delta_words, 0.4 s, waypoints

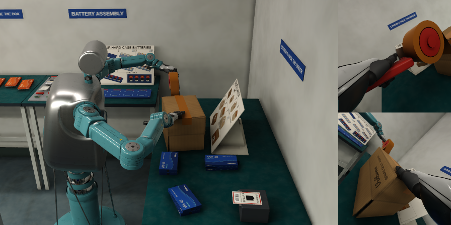R 13 920 1654, 18 92 34, 43 -38 81, 31, tips 56 104 74, 27 144 97, 4 155 101. L 24 885 2209, 34 88 -33, -91 40 13, 0, tips 65 -96 78, 21 -40 76, 4 -41 68. Base. Camera 1066, -1 45 90, 100 1 0

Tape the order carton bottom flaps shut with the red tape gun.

R left 1 down 8 near 1 tipnear 2 tipleft 1 close 16t501500500i499492508m501492509 L left 8 up 40 away 64 tipaway 4t499500502i501499492m501498493 B500500500
